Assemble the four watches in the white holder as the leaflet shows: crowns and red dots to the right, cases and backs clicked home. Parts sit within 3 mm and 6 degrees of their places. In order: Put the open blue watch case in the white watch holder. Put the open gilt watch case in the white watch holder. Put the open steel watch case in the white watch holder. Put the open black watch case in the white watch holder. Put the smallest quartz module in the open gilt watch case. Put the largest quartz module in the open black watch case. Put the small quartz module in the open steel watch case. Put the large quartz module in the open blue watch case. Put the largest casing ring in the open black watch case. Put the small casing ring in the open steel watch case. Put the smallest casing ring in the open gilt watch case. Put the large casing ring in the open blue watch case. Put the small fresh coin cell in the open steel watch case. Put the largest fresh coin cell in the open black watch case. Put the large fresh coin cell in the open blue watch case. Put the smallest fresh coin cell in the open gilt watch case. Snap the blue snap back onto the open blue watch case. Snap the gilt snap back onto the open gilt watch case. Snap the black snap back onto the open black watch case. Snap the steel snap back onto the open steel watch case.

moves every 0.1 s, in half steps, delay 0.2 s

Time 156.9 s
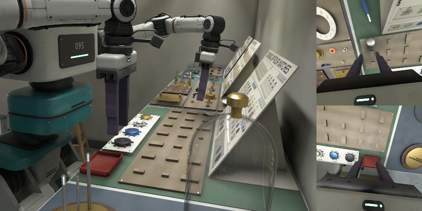C516 R479560408500600501477501403053e418501364 L545569518490599505477503403050e505505575

R501468440e484494499 L519510489500500500500
R501478457
R500488480
hold
R500500500
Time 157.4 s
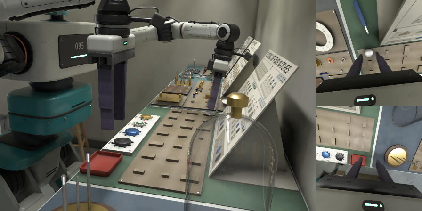C516 R479551389500600501477501403053e411501363 L552574513488599506477503403050e509508564

hold
L500504500
L497522502
L495540504
L497536502
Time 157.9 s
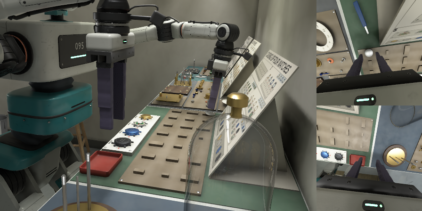C516 R479550389500600500477500403053e411501363 L552574513488599506477503403050e509508564

L498522501e500502503
L498510501
hold
hold
L500500500500500500476
